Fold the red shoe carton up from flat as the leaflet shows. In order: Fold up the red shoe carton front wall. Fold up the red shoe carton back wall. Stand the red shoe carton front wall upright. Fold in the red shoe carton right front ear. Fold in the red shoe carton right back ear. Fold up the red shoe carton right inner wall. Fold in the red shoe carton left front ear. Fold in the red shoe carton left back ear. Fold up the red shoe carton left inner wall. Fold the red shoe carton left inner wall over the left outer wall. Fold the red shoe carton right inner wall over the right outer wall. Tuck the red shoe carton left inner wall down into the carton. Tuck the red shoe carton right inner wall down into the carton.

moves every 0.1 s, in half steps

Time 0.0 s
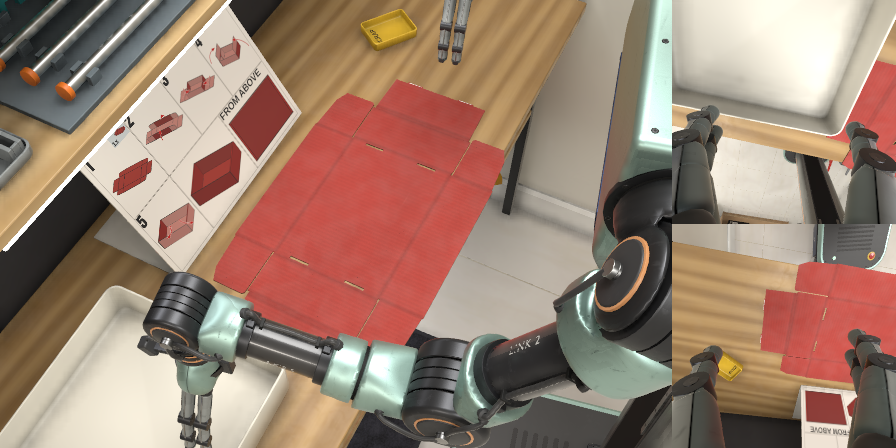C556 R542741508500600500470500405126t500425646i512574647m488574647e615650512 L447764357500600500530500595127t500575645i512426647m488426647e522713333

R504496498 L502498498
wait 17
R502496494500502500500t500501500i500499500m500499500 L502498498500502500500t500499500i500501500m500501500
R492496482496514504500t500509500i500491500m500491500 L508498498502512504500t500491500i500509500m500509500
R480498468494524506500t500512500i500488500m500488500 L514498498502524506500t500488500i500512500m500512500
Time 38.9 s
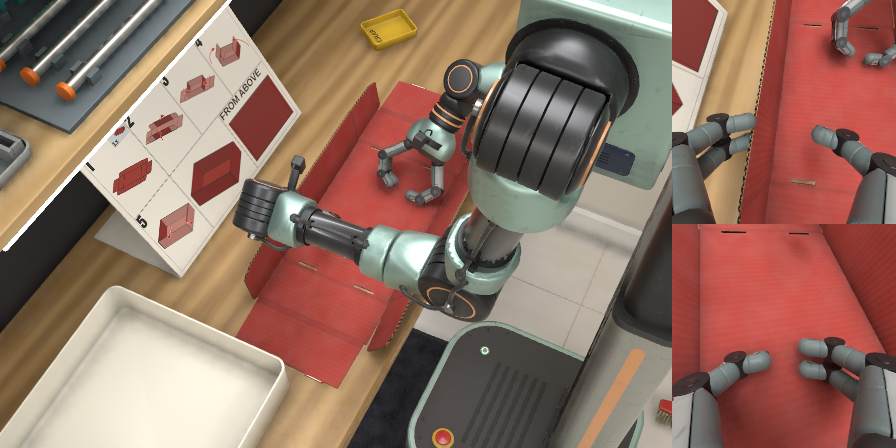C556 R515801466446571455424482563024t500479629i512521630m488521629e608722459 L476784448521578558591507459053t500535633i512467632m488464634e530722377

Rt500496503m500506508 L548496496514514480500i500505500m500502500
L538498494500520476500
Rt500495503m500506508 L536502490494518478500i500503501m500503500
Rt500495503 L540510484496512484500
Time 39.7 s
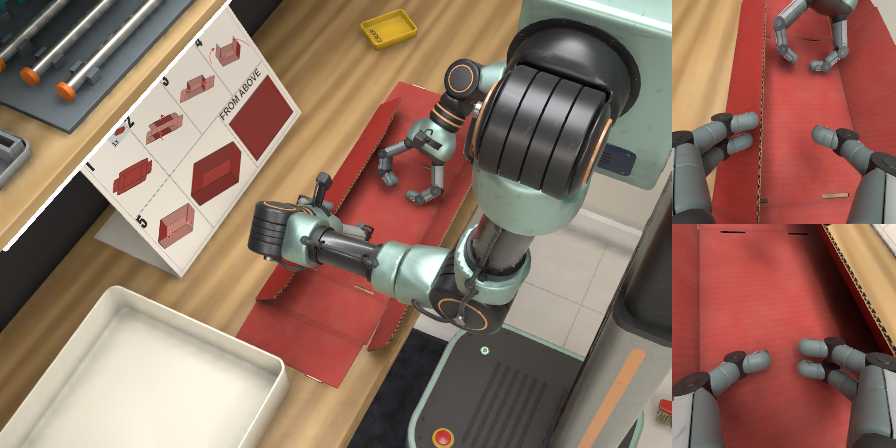C556 R515800466446571455424482563024t500479630i512521630m488520630e608722459 L491787443540573556585494447054t500535633i512468634m488461635e533723373

Rt500495503m500509508 L514518494i500497500m500508499
Rm500510508 L516522494m500509499
L518524492m500510499
Rt500494503 L520528490m500511499
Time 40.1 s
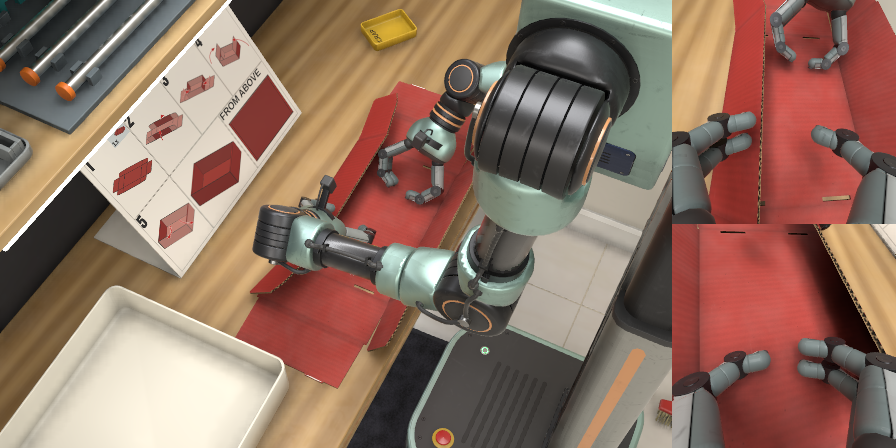C556 R515800466446571455424482563024t500479630i512521630m488520630e608722459 L492788442539573556585496447055t500535633i512466634m488461633e534723372

Rm500511508 L522532490m500512500
L522534488m500513500
Rm500512509 Lm500515501
hold
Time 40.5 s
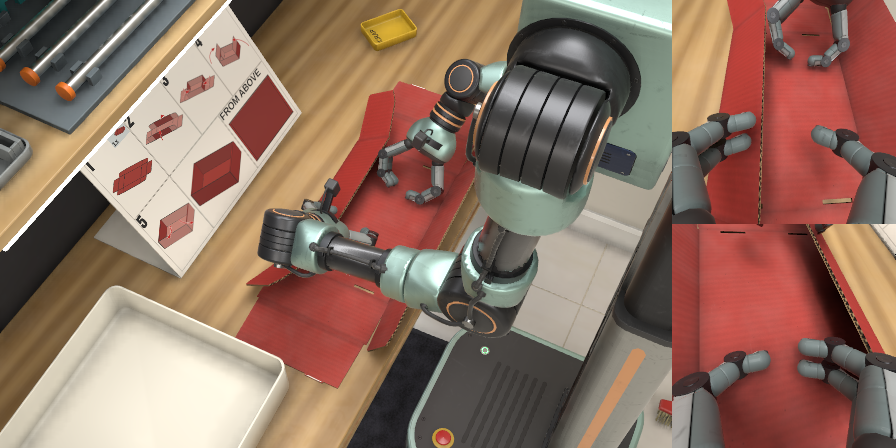C556 R515800466446571455424482563024t500479630i512521630m488520630e608722459 L492789442538573557585498447055t500535633i512466634m488461632e535723372

Rt500493503m500513509 Lm500516501
Lm500517501
L506518496492500488500m500518501
Rm500514509 L480496506490500484500m500518501
L452484520488500482500m500518500
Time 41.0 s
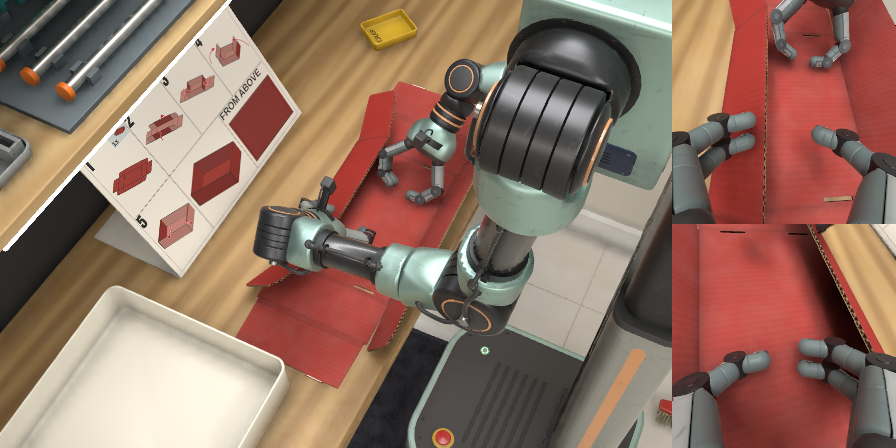C556 R515800466445571455424481563025t500479629i512521630m488520630e608722459 L491788443540573556584494447052t500535633i512466634m488467634e532723373

Rm500515509 L430486534
Rt500492503 L422480532496496496500m500507499
L430458512500488508500m500500499
R512522492m500516509 L458446486502484516500m500497500
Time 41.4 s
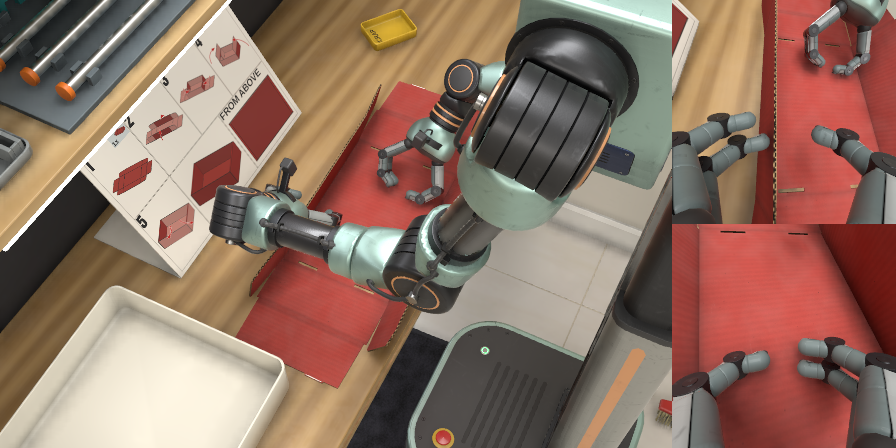C556 R515800466446571455424482563025t500478629i512521630m488520630e608722459 L476783448540573555586491450046t500535633i512466634m488479634e519720378

R516504484498494498500 L520460458504484518500m500494500
R508488480 L570480440504484518500m500493500
R484480490498494500500 L592486432504486518500m500492500
R464478506498496500500t500503499m500501500 L594488430506486516500m500493500
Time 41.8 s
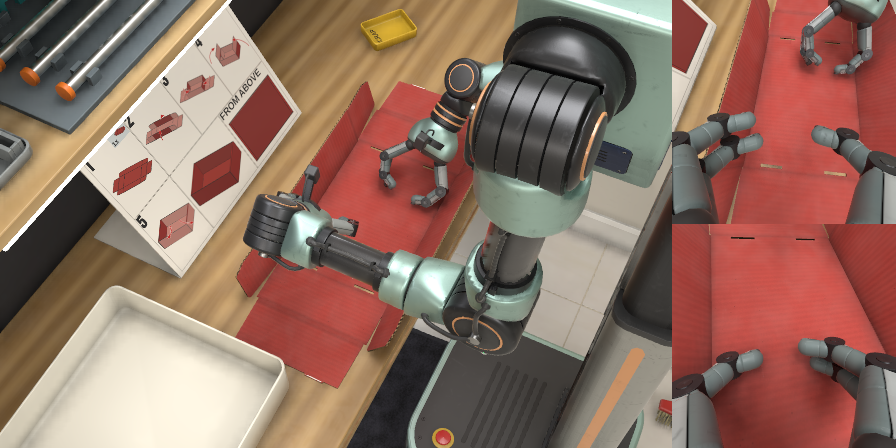C556 R515798464448571453422483560039t500471632i512521630m488534638e608722457 L485777437523577560592504460050t500535633i512466634m488471634e541724363

R452482522t500506497m500490494 L594494432506486514500m500495500
R444492528m500487492 L596500436504488514500m500497500
R444502530 L596508440504490514500
R454512526 L596516442504490514500
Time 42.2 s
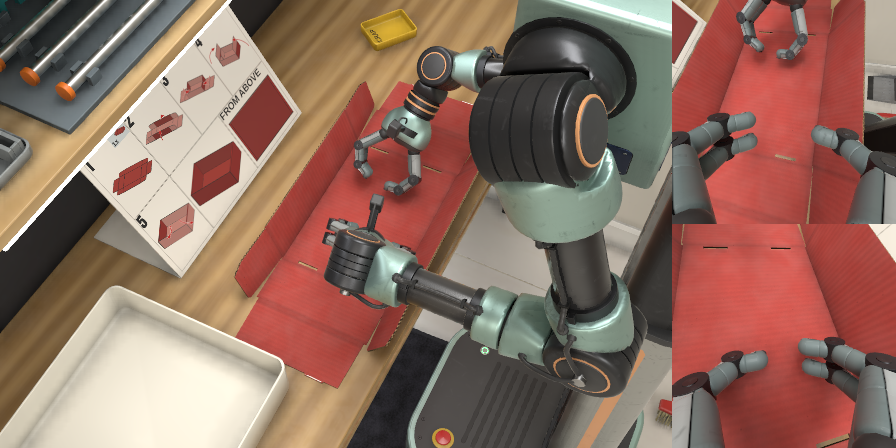C556 R503796469449571452421483560028t500477630i512521630m488523631e598723463 L505776423509576564594515469052t500535633i512466634m488466633e567717347

R476522516t500501500m500498499 L598518442504490512500
R494528504 L590524448506490512500
R502532498 L564540462506490514500
R502526500 L538558476504488514500
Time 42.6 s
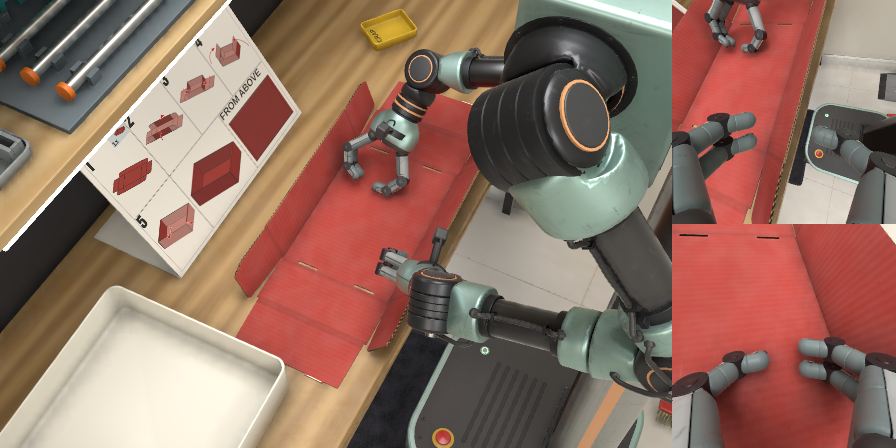C556 R500801471448571452422483560026t500478629i512521630m488521629e593723467 L522782413497574567594525476052t500535633i512466634m488466633e585703339

R506524500m500500502 L510572490502490512500
Rm500501502 L496568500500492510500
Rt500502500i500498499m500499501 L492540504500494506500
R506524500 L496512502
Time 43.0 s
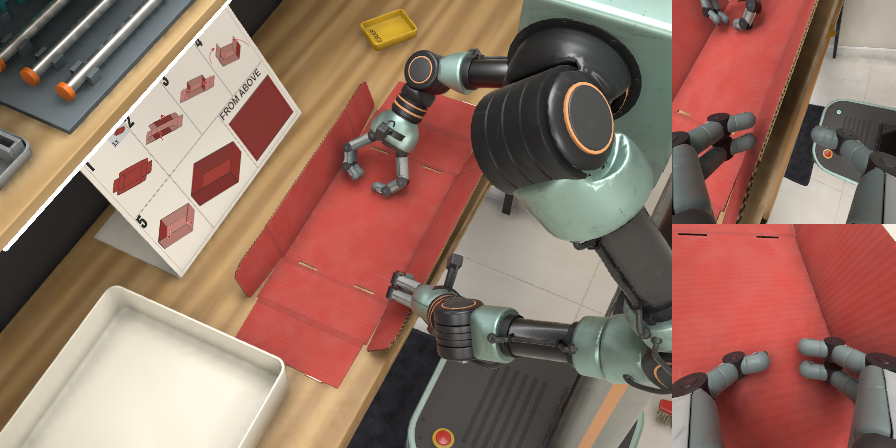C556 R500801471448571452422483560026t500478628i512521630m488522628e592723467 L523794411487573568593532483053t500535633i512466634m488465634e586704341

hold
hold
hold
hold
L496502506m500501500
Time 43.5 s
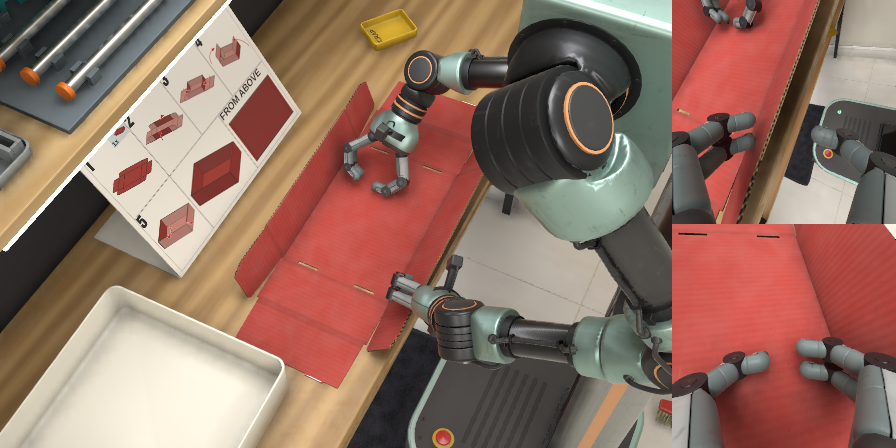C556 R500801471448571452422483560025t500479628i512519630m488522628e592724467 L523794411487573568593532483053t500535633i512466634m488465634e586704341

Rt500501501 L494502508
hold
hold
hold
R508526500 L480486518502504500500
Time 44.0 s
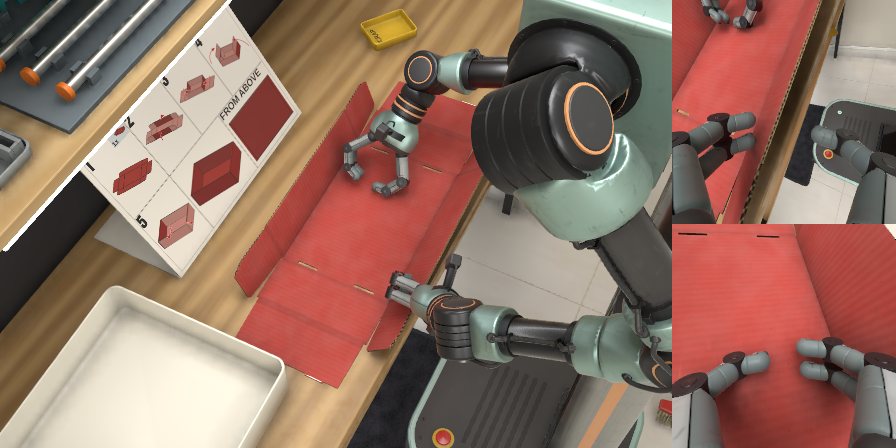C556 R500801471448571452422483560025t500479628i512519630m488522628e592724467 L523794411487573568593532483053t500535633i512466634m488465634e585705342

R510530498 L464472532504508498500
L456464538502512492500
L456466536500512488500
L454468538498512486500
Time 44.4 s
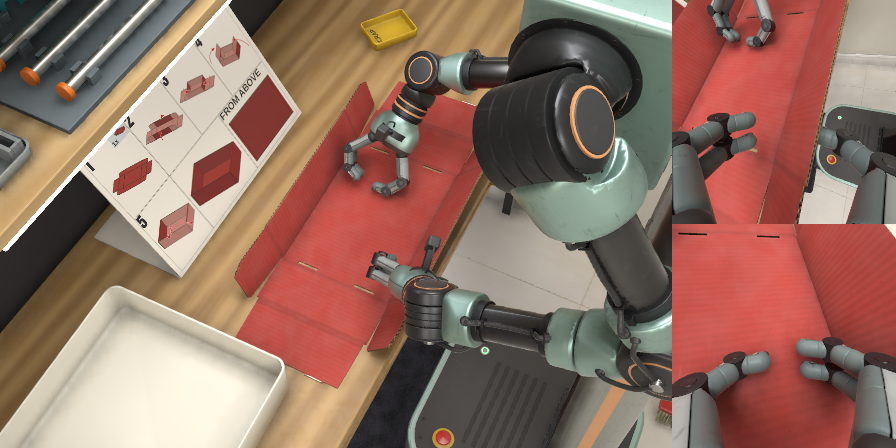C556 R500801471448571452422483560024t500479627i512519629m488522628e592723467 L515788418495572570593529477053t500535633i512466634m488466634e579709344

L452474540496512486500
R510530500 L448484542496510486500
L446492544498510488500
L446504544498508492500
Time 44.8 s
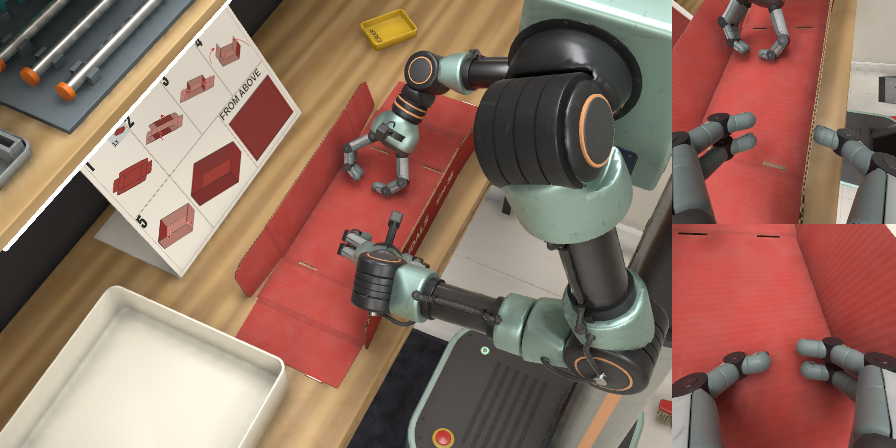C556 R500801471448571452422483560024t500479627i512519630m488523628e592724467 L506784426507573568593519469054t500536633i512466634m488466634e567717350

L448512542498504494500
L450524540498502496500
L454532534498502498500
L466530524
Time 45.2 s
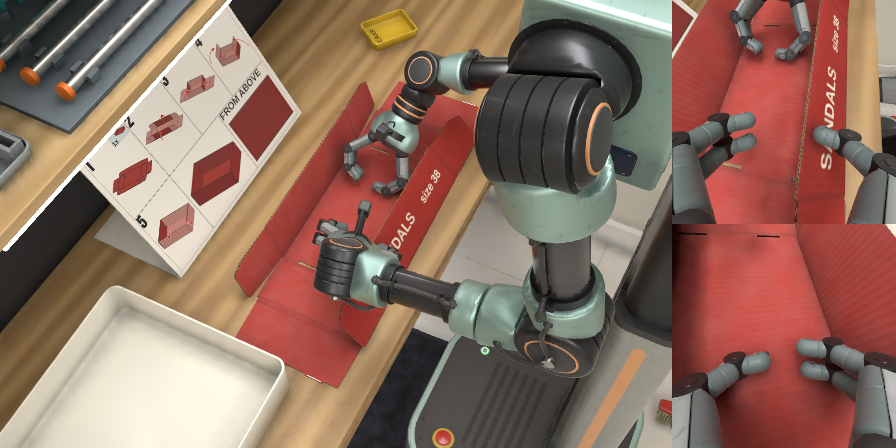C556 R500801471448571452422483560024t500479627i512519629m488523628e592724467 L496788433512573567593516466055t500537633i512466634m488466634e555722358

L476522516t500497500
L480522514t500494500
L480524514
L482522512t500491501
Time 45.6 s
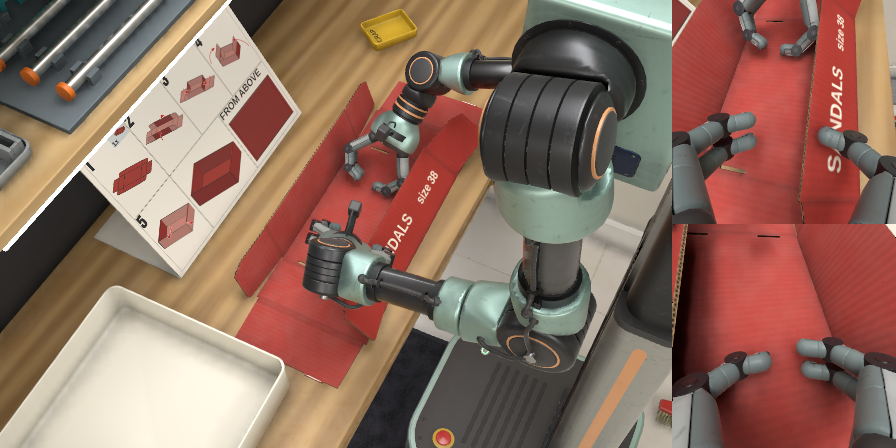C556 R500801471448571453422482560024t500480627i512519630m488523628e592723467 L494790434514573566593514465059t500541631i512466634m488466634e551723360

Lt500489502
Ri500501500 Lt500488502
Rt500499501 Lt500486502
L490516508t500486499i500504497m500504497
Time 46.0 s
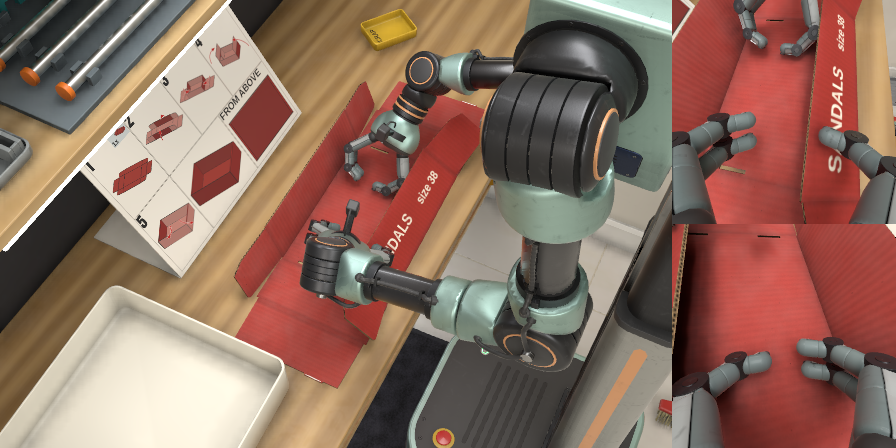C556 R500801471448571453422482560024t500480627i512520630m488523628e592723467 L494790434515574566593512465059t500542631i512466634m488466634e550723360

L504500498t500481498i500512497m500512497
L522482486502498510500t500483498
Ri500499500 L538472476504496510500i500509499m500506499
Rt500501501 L548472468504496508500t500505501i500501499m500501499
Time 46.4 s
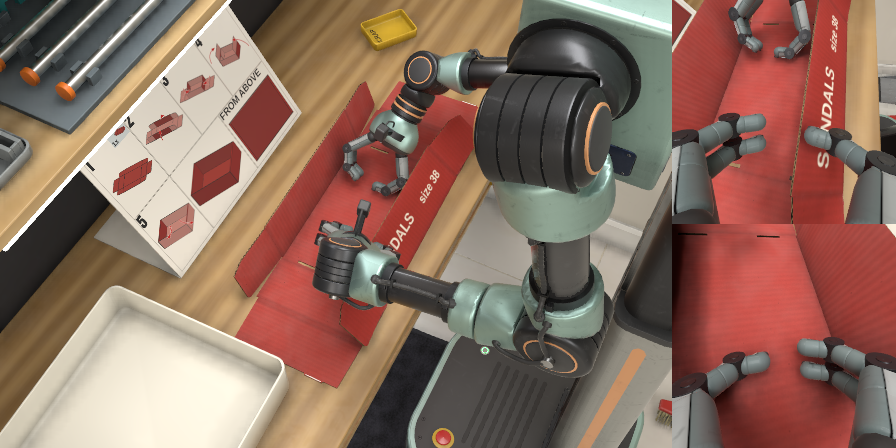C556 R500801471448571452422483560025t500479627i512520630m488522627e592724467 L498787431511574567593516467033t500526630i512477631m488476631e558721356

Rt500502501m500498502 L554484466504500506500t500496499i500502499m500503499
Ri500499500 L552496472502504506500t500495499m500503500
L550510484502510504500t500490498i500502500
Rt500501501 L542518496502516502500t500493498
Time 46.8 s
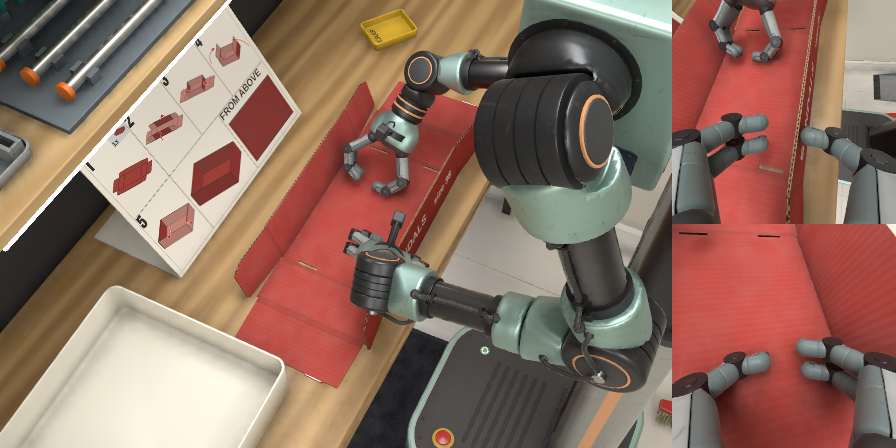C556 R500801471448571452422483560024t500479627i512519629m488523628e592724467 L510785425510573568591520465028t500523630i512478630m488478631e569716350

L540522500500520500500
L538522500500520500500
Ri500501500 L524514500500512500500t500502501
Rt500500501 Lt500503501
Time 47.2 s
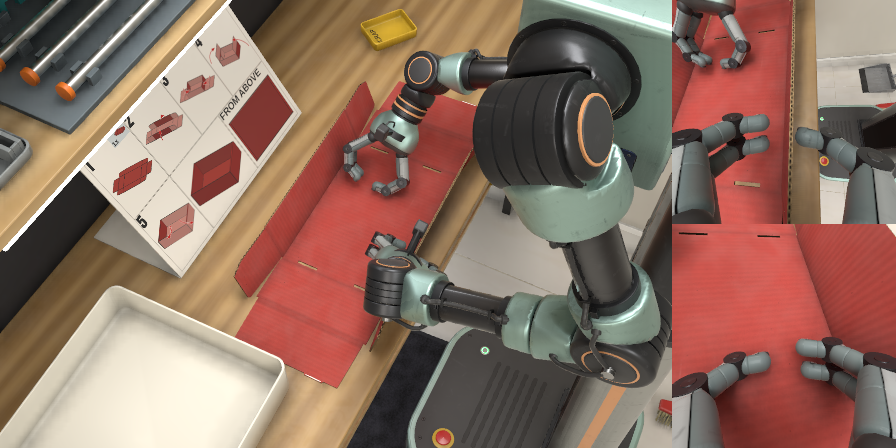C556 R500801471448571452422483560024t500479627i512519629m488523628e592724467 L518789424518573566586521454024t500519629i512479630m488479631e571716351

hold
hold
hold
R518490500t500499502i500501501m500499503 Lt500495500i500505500m500505500
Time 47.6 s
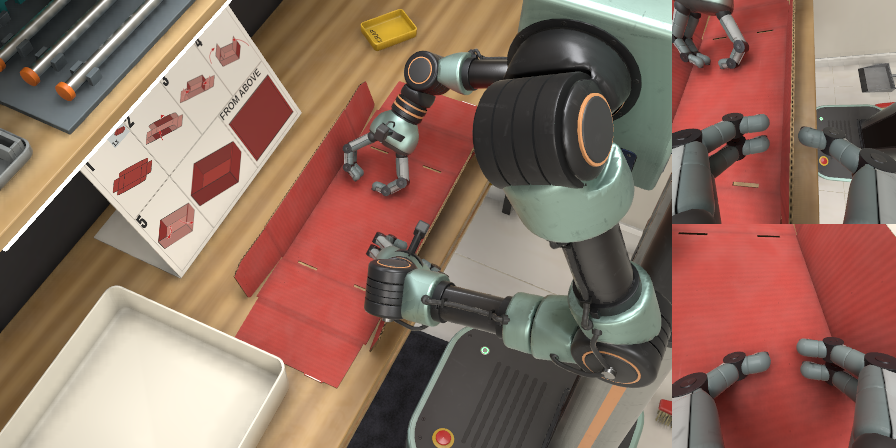C556 R500801471448571452422483560025t500479627i512519630m488523627e592724467 L518789424518573566586521454027t500522629i512479630m488479631e571716351

R526452502t500494504i500506503m500504505
R528422506500500500500t500488505i500513504m500510505 Lt500495500i500505500m500505500
R540418508502498498500t500487503i500514503m500512503 Lt500497500i500505500m500505500
R560428512502494494500t500491502 Lt500503500i500505500m500505500
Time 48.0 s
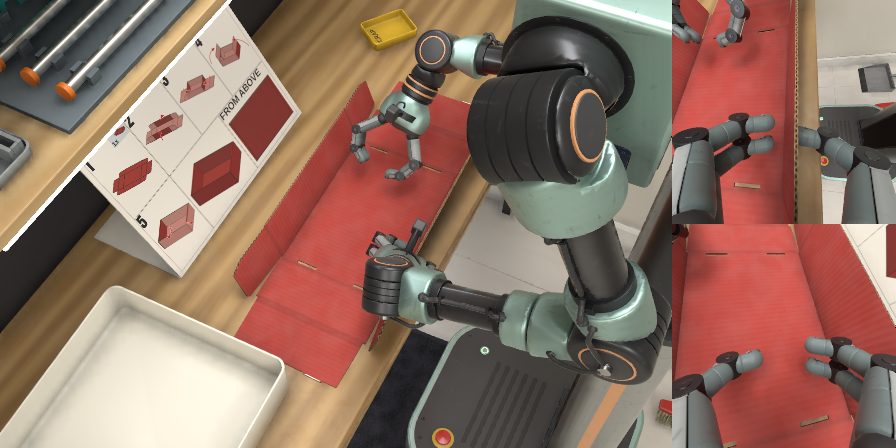C556 R506788472450573453421484559043t500469632i512529633m488530633e602723463 L517789425518573566586521454016t500517630i512484630m488484631e571716351

R578438516504492488500 Lt500503500i500505500m500505500
R584448520506492486500 Li500505500m500505500
R586452520506492484500 Li500505500m500505500
R588466520512492484500 Li500505500m500505500
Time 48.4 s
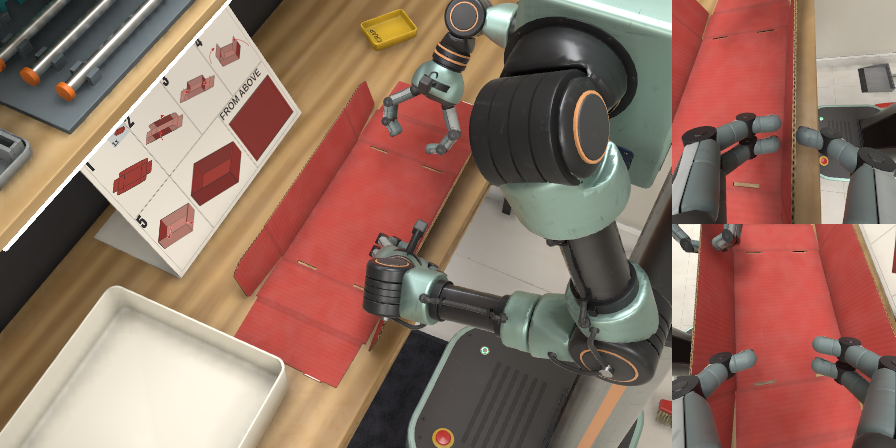C556 R523776476460579454417489554052t500465633i512534633m488534633e616721466 L517789425518573566586521454013t500520630i512490631m488490631e571716351

R588482520518494482500 L500500500i500505500m500505500
R590496522524498480500 Lt500497500i500501500m500501500
R590504522528498480500 Lt500493498i500503498m500503498
R590510522530498480500 Lt500494500i500502500m500502500
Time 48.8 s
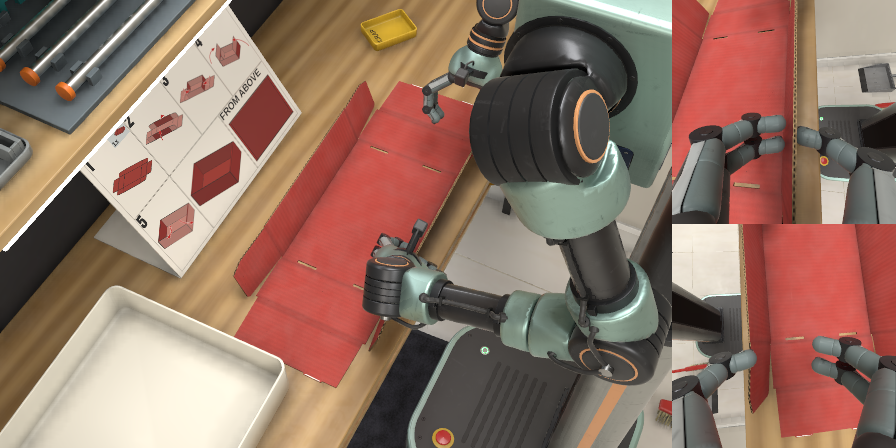C556 R542775481473590467414492550052t500465633i512534633m488534633e630716468 L517789425518573566586521454007t500517629i512494630m488494630e571716351

R584514522530498482500 Lt500493500
R552534518522498486500 Lt500495501
R518556514514500490500 Lt500495497i500503498m500503497
R498570512512500492500 Lt500491493i500507495m500509494
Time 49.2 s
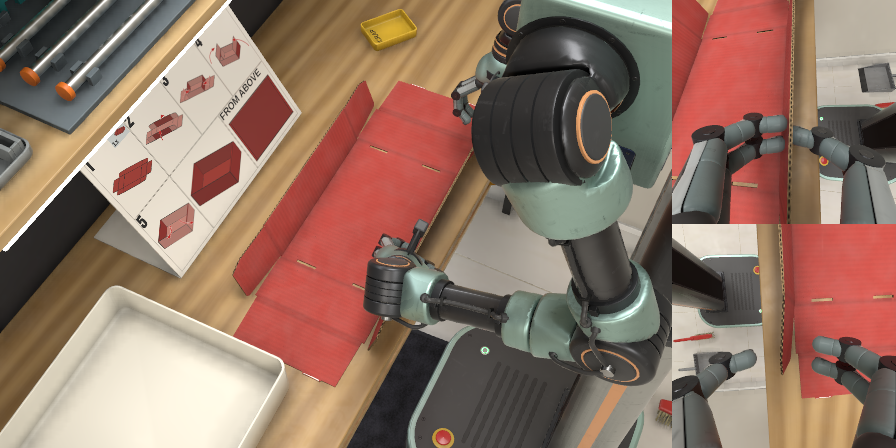C556 R555782486482597482413493548052t500465633i512534633m488534633e636713463 L518789425518573566586521454000t500512630i512495631m488495631e571716351

R492570512510500494500 Lt500487490i500511492m500512491
R494542506
R498516502 Lt500487492i500511494m500513493
hold
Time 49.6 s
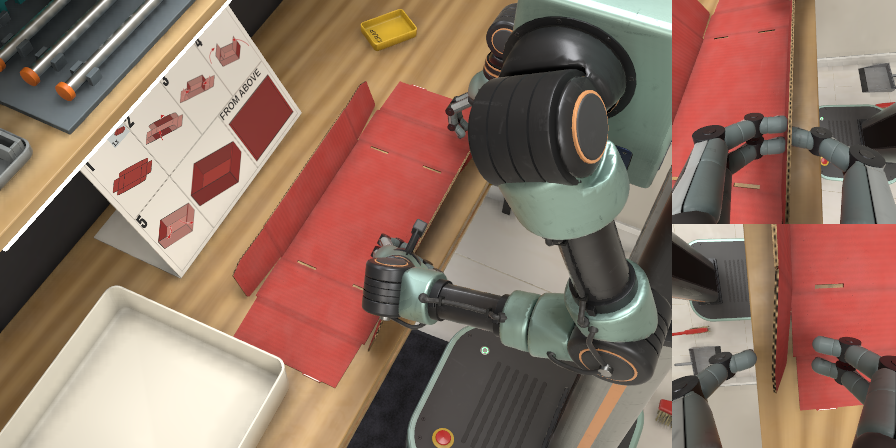C556 R553792487485598486413494548052t500465633i512534633m488534633e631716460 L517789425518573566586521454000t500511628i512496629m488496630e571716351

hold
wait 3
R500500500
hold
hold
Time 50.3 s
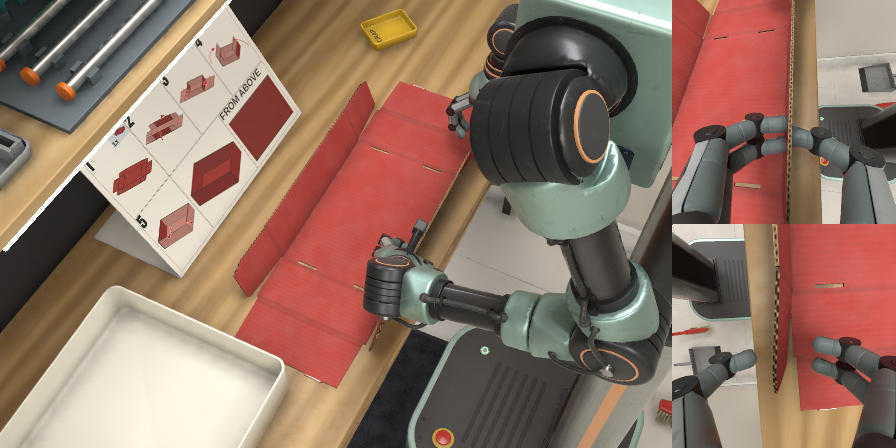C556 R553792487485598486413493548052t500465633i512534633m488534633e631716460 L517789425518573566586521454000t500511629i512496630m488496630e571716351

hold
R472504518 L500508500
R442510534 L500514500
R426506536496500502500 L500514498
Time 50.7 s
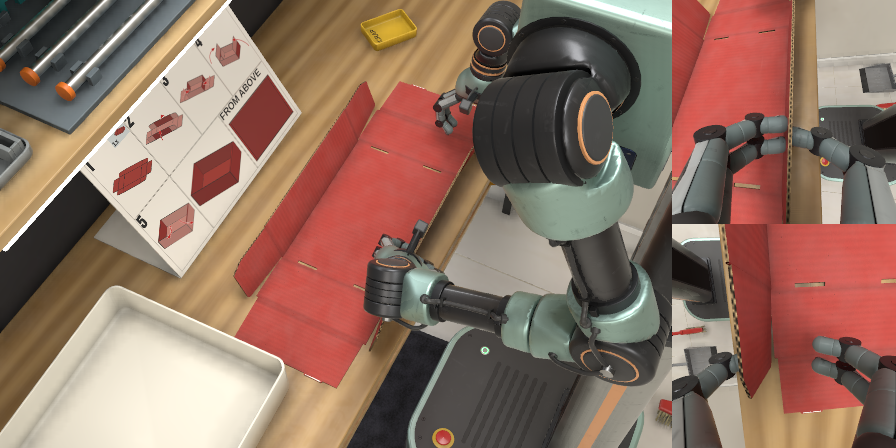C556 R546793492485598486413493548052t500465633i512534633m488534633e625718463 L517789425518572567586521454000t500511628i512496630m488496630e571716351

R424498530490500506500
R424490516486500508500
R424486498482500510500
R428486480476500514500
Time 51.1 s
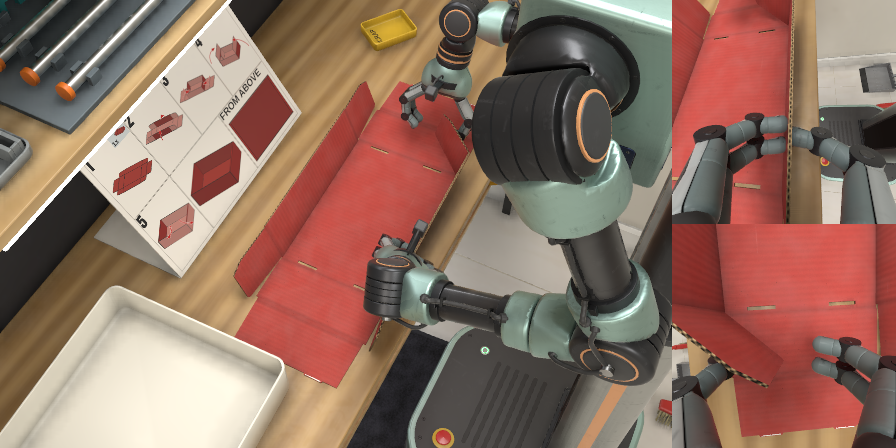C556 R530791494478594474413493549053t500464633i512534633m488534633e612722471 L517789425518573567586521454000t500511628i512496630m488496630e571716351

R438490468470500516500
R454494460466500518500
R466498456468502518500
R478500456474502514500
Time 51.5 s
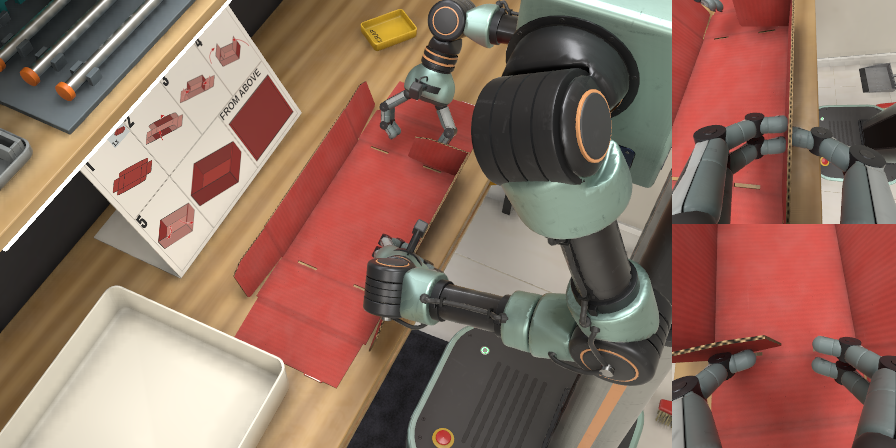C556 R521790485467583454414494551053t500464633i512534633m488534633e607723474 L517789425518573567586521454000t500511628i512496630m488496630e571716351

R484502456480500510500
R490502458486500506500t500500499
R494502466492500504500
R502500506504500498500
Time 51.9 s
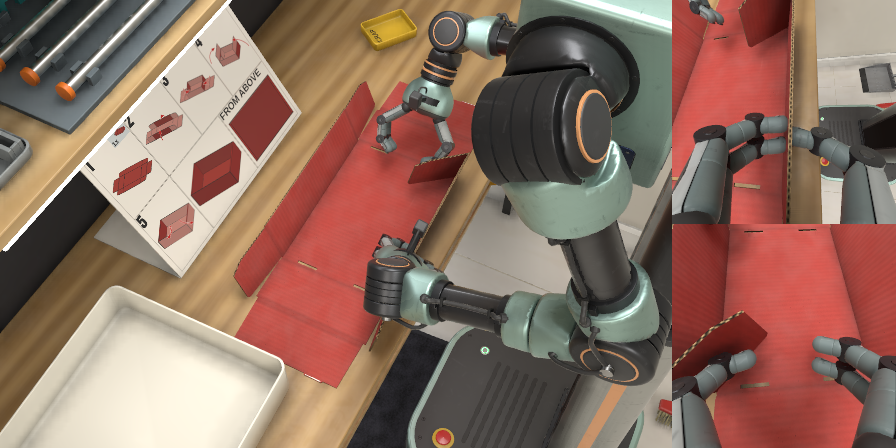C556 R519790477464577447414495551052t500465632i512534633m488534633e606723471 L517789425518572567586521454000t500511628i512496630m488496630e571716351

R510496548516500492500
R522494566524500486500
R532494560528500484500
R536488556532500484500
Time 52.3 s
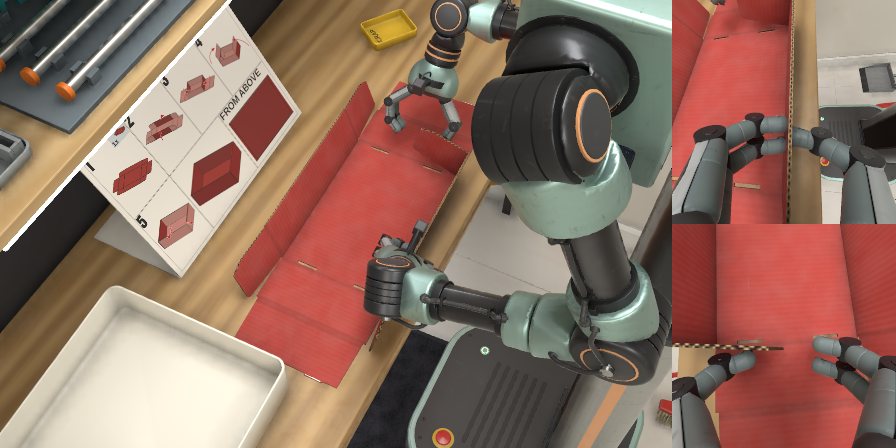C556 R525790491472588462414494550052t500465632i512534633m488534633e608723475 L517789425518573566586521454000t500511628i512496630m488496630e571716351

R530478552532500484500t500500501
R518458562530500484500
R498446564526500484500
R460448560516500486500
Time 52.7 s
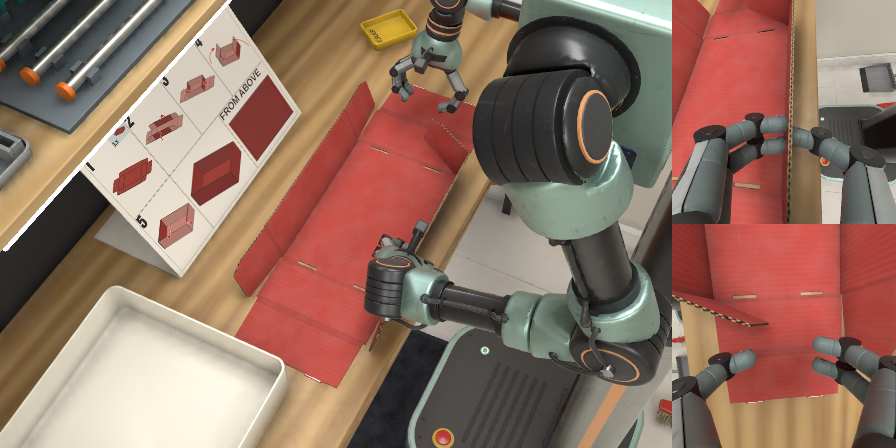C556 R528781504482597481413493549053t500465633i512534633m488534633e609722478 L517789425518573567586521454000t500511628i512496630m488496630e571716351

R426458550506498486500
R408468546500498488500
R406476542500498490500
R410492536502498494500
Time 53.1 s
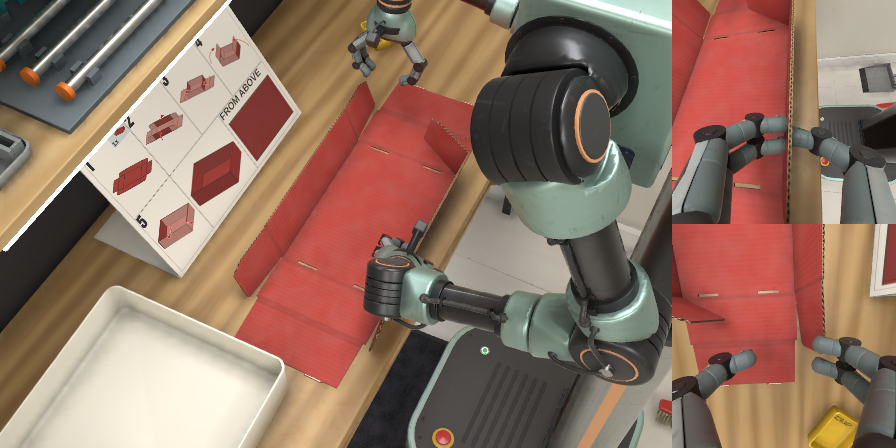C556 R509775514490598482412500547052t500465633i512534633m488534633e586722485 L517789425518573567586521454000t500511628i512496630m488496630e571716351

R418510528504500498500
R442534516
R470554506502500500500
R490568498
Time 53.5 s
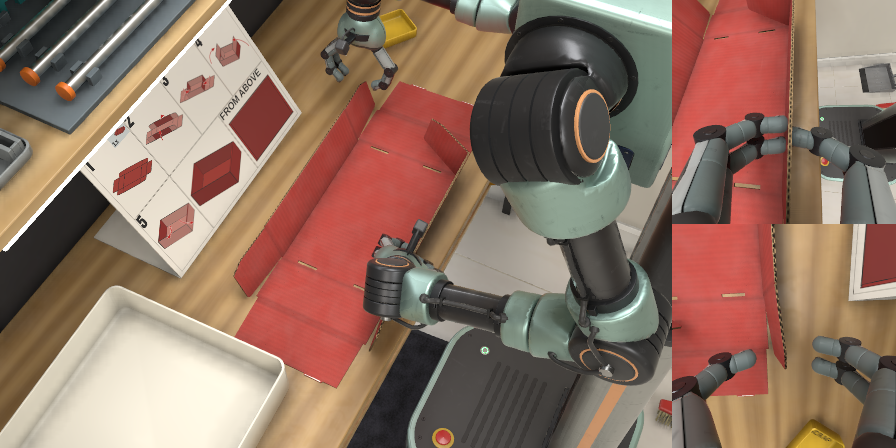C556 R499784517491598483412501547052t500465633i512534633m488534633e572718488 L517789425518573567586521454000t500511628i512496630m488496630e571716351

R500568494
R520550484
R538530474
R550520470
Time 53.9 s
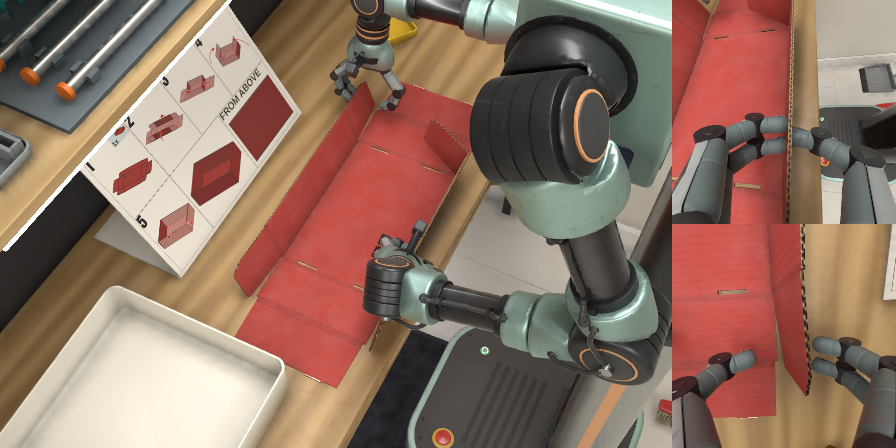C556 R504793514491598483412500547052t500465633i512534633m488534633e575719485 L517789425518573567586521454000t500511628i512496630m488496630e571716351

R552516468
R550506464492500504500
R544496460484500508500
R536490454480500510500i500499500
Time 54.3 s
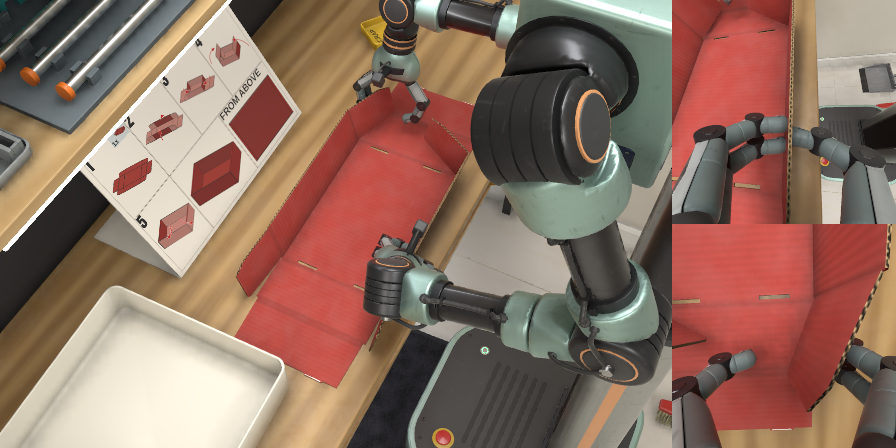C556 R514794506487596476412500547053t500465633i512536634m488535633e587722481 L517789425518573567586521454000t500511628i512496630m488496630e571716351

R524492448478500510500i500498500
R510494448472500514500i500497500
R498498452468498516500
R490502454466498518500i500497500
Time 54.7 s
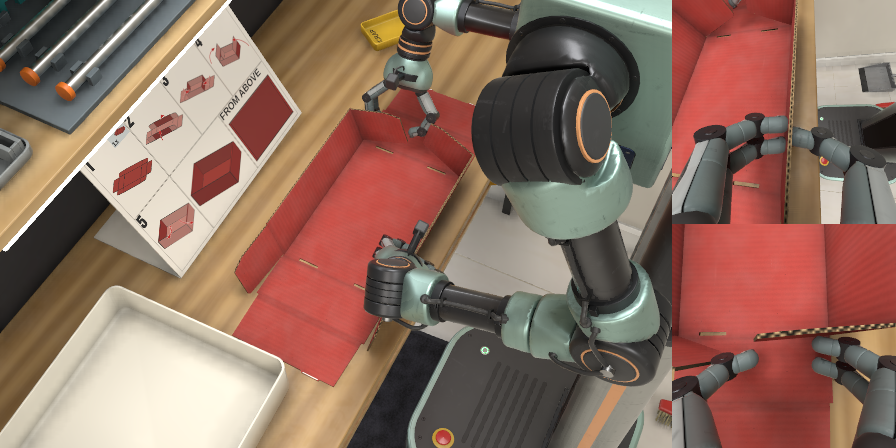C556 R515793495477588457412500547050t500467632i512534634m488535633e594723481 L518789424518573566586521454000t500511628i512497629m488496630e571716351

R486504458468500516500t500497500
R478504464476502512500
R472506468486500506500t500495501
R470508470492500504500t500494501i500501500
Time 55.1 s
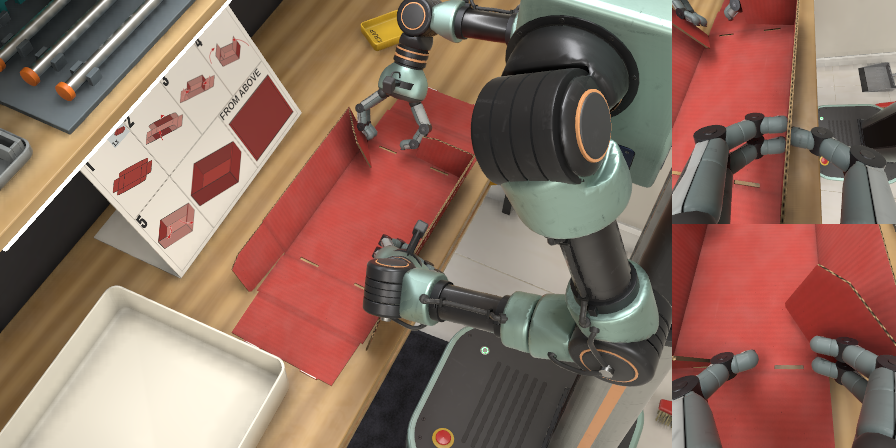C556 R510793488471578445412501547050t500466632i512532634m488535633e592723482 L517789425518573566586521454000t500511628i512497629m488496630e571716350

R474506476496500504500t500494501
R502500504504500500500t500497501i500502500
R530494532514500494500i500502500
R540492546520500488500
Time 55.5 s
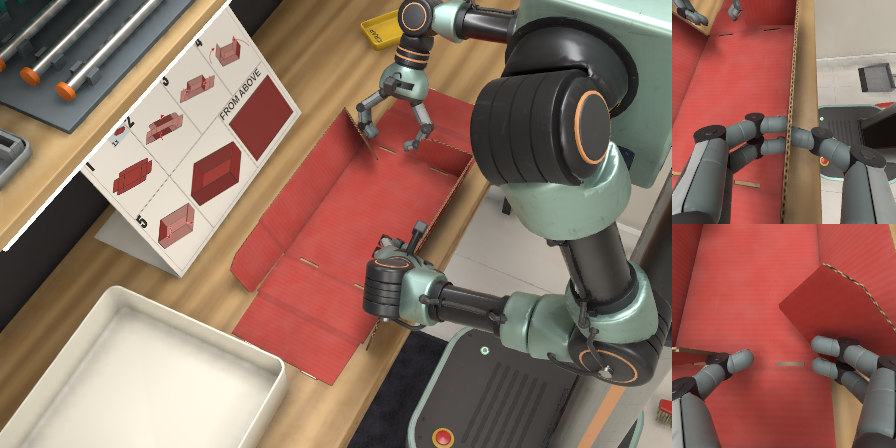C556 R513793491472581449412500547055t500462633i512534634m488534633e593723481 L517789425518573566586521454000t500511628i512497629m488496630e571716351

R528492546524500486500t500501500
R516494548528500484500t500502499
R510494546530500484500t500502499
R516488542532502490500
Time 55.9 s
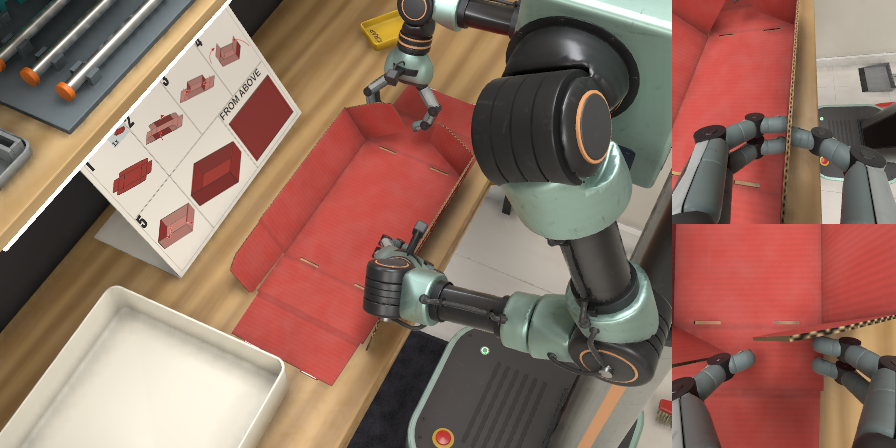C556 R517792501481592467412499547053t500464633i512534634m488534633e594723481 L517789425518573566586521454000t500511628i512497629m488496630e571716351

R524482538534504498500t500501500
R530478536536504502500
R530478534536504502500
R530480534536504500500
